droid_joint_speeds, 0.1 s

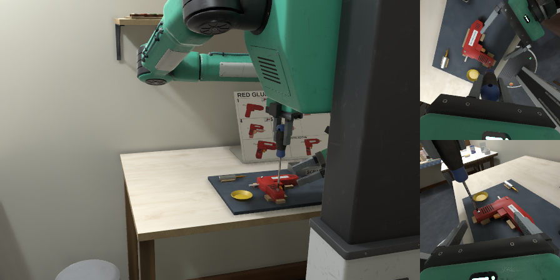R joints -13 -9 18 105 58 -89 89, 411 -141 84, 30 83 -47, 94 -34 0, 110. L joints 66 10 -95 108 65 -89 27, 395 -66 212, 0 0 -100, -95 -30 -1, 33. Torso joints 818. Base. Camera -686 461 562, 92 -26 -29, -27 -96 1

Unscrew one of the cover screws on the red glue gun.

[0.00, 0.00, 0.00, 0.00, 0.00, 0.00, 0.00, 0.00, 0.22, -0.02, -0.23, 0.01, 0.12, 0.24, -1.97, 1.00, 0.000, 0.000, 0.000, 0.00]
